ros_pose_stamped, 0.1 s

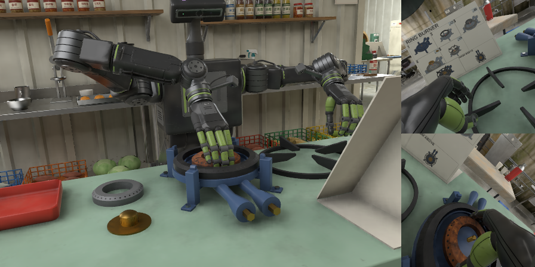R 461 -96 62, 1 0 -100, 100 2 1, 96, tips 16 -13 122, 21 111 121, 4 111 123, -13 107 121, -28 103 103. L 429 274 75, 15 -22 -97, -99 0 -15, 32, tips 15 -23 124, 21 -71 125, 4 -70 125, -12 -71 121, -27 -73 110. Base. Camera 1195 -368 325, -92 29 -25, 31 95 -5
right_pose: {position: {x: 0.4613, y: -0.0956, z: 0.0616}, orientation: {x: 0.700, y: 0.714, z: 0.005, w: 0.002}}
right_gripper: {position: 0.0960}
right_thumb: {thumb_x: 0.0160, thumb_y: -0.0131, thumb_z: 0.1224}
right_index: {index_x: 0.0214, index_y: 0.1111, index_z: 0.1214}
right_middle: {middle_x: 0.0037, middle_y: 0.1110, middle_z: 0.1231}
right_ring: {ring_x: -0.0128, ring_y: 0.1073, ring_z: 0.1209}
right_little: {little_x: -0.0278, little_y: 0.1032, little_z: 0.1029}
left_pose: {position: {x: 0.4291, y: 0.2742, z: 0.0746}, orientation: {x: 0.695, y: -0.707, z: 0.129, w: 0.024}}
left_gripper: {position: 0.0321}
left_thumb: {thumb_x: 0.0153, thumb_y: -0.0232, thumb_z: 0.1240}
left_index: {index_x: 0.0215, index_y: -0.0706, index_z: 0.1255}
left_middle: {middle_x: 0.0040, middle_y: -0.0700, middle_z: 0.1250}
left_ring: {ring_x: -0.0123, ring_y: -0.0708, ring_z: 0.1211}
left_little: {little_x: -0.0271, little_y: -0.0728, little_z: 0.1096}
base: {forward: 0.0000, left: 0.0000, turn_left: 0.000}

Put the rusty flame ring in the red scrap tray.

right_pose: {position: {x: 0.4632, y: -0.0955, z: 0.0695}, orientation: {x: 0.702, y: 0.712, z: 0.009, w: 0.004}}
right_gripper: {position: 0.0940}
right_thumb: {thumb_x: 0.0150, thumb_y: 0.0200, thumb_z: 0.1254}
right_index: {index_x: 0.0194, index_y: 0.0891, index_z: 0.1264}
right_middle: {middle_x: 0.0038, middle_y: 0.0997, middle_z: 0.1248}
right_ring: {ring_x: -0.0123, ring_y: 0.1011, ring_z: 0.1229}
left_pose: {position: {x: 0.4293, y: 0.2741, z: 0.0747}, orientation: {x: 0.695, y: -0.707, z: 0.129, w: 0.024}}
left_thumb: {thumb_x: 0.0153, thumb_y: -0.0230, thumb_z: 0.1239}
left_index: {index_x: 0.0215, index_y: -0.0712, index_z: 0.1254}
left_middle: {middle_x: 0.0033, middle_y: -0.0707, middle_z: 0.1250}
left_ring: {ring_x: -0.0123, ring_y: -0.0716, ring_z: 0.1211}
left_little: {little_x: -0.0271, little_y: -0.0730, little_z: 0.1095}
